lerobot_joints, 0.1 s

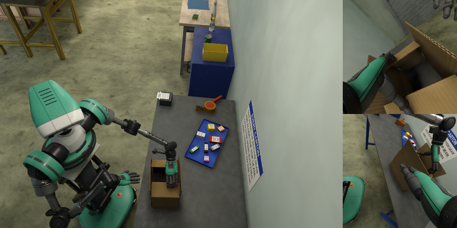R joints 28 28 -41 127 48 -92 1, 332 -20 1049, -8 -10 -99, 47 87 -13, 30, tips 55 104 75, 26 144 97, 5 153 102, -17 142 101, -40 123 85. L joints 39 25 -23 76 62 -80 -48, 554 170 1002, 1 0 -100, -45 89 0, 96, tips 16 37 106, 21 -130 107, 3 -130 109, -13 -131 105, -30 -124 85. Torso joints 402. Base. Camera 819 -485 2457, -24 60 -76, 91 41 3
{"right_j1.pos": 28.0, "right_j2.pos": 28.5, "right_j3.pos": -41.2, "right_j4.pos": 127.1, "right_j5.pos": 47.7, "right_j6.pos": -92.1, "right_j7.pos": 0.8, "right_grip.pos": 31, "right_thumb_x.pos": 55.4, "right_thumb_y.pos": 103.8, "right_thumb_z.pos": 74.7, "right_index_x.pos": 26.4, "right_index_y.pos": 143.6, "right_index_z.pos": 96.7, "right_middle_x.pos": 4.5, "right_middle_y.pos": 153.4, "right_middle_z.pos": 101.8, "right_ring_x.pos": -17.2, "right_ring_y.pos": 141.8, "right_ring_z.pos": 101.5, "right_little_x.pos": -40.0, "right_little_y.pos": 122.7, "right_little_z.pos": 85.0, "left_j1.pos": 39.1, "left_j2.pos": 24.9, "left_j3.pos": -22.7, "left_j4.pos": 76.2, "left_j5.pos": 61.8, "left_j6.pos": -79.8, "left_j7.pos": -47.9, "left_grip.pos": 100, "left_thumb_x.pos": 16.2, "left_thumb_y.pos": 36.7, "left_thumb_z.pos": 105.9, "left_index_x.pos": 21.3, "left_index_y.pos": -129.6, "left_index_z.pos": 106.6, "left_middle_x.pos": 3.1, "left_middle_y.pos": -129.9, "left_middle_z.pos": 108.5, "left_ring_x.pos": -12.7, "left_ring_y.pos": -130.8, "left_ring_z.pos": 104.8, "left_little_x.pos": -30.4, "left_little_y.pos": -124.1, "left_little_z.pos": 84.6, "t1.pos": 401.8, "forward.pos": 0.0, "left.pos": 0.0, "turn_left.pos": 0.0}

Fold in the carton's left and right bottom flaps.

{"right_j1.pos": 28.1, "right_j2.pos": 28.4, "right_j3.pos": -41.2, "right_j4.pos": 126.9, "right_j5.pos": 47.8, "right_j6.pos": -92.0, "right_j7.pos": 0.7, "right_grip.pos": 31, "right_thumb_x.pos": 55.5, "right_thumb_y.pos": 104.2, "right_thumb_z.pos": 75.0, "right_index_x.pos": 26.4, "right_index_y.pos": 143.6, "right_index_z.pos": 96.7, "right_middle_x.pos": 4.0, "right_middle_y.pos": 153.5, "right_middle_z.pos": 101.4, "right_ring_x.pos": -18.1, "right_ring_y.pos": 144.9, "right_ring_z.pos": 97.4, "right_little_x.pos": -40.2, "right_little_y.pos": 122.5, "right_little_z.pos": 84.9, "left_j1.pos": 39.8, "left_j2.pos": 24.5, "left_j3.pos": -23.1, "left_j4.pos": 73.9, "left_j5.pos": 62.8, "left_j6.pos": -80.1, "left_j7.pos": -50.8, "left_grip.pos": 100, "left_thumb_x.pos": 14.7, "left_thumb_y.pos": 36.6, "left_thumb_z.pos": 105.9, "left_index_x.pos": 21.3, "left_index_y.pos": -129.3, "left_index_z.pos": 107.0, "left_middle_x.pos": 4.7, "left_middle_y.pos": -129.1, "left_middle_z.pos": 108.5, "left_ring_x.pos": -12.9, "left_ring_y.pos": -130.0, "left_ring_z.pos": 104.8, "left_little_x.pos": -30.6, "left_little_y.pos": -125.0, "left_little_z.pos": 83.3, "t1.pos": 401.7, "forward.pos": 0.0, "left.pos": 0.0, "turn_left.pos": 0.0}
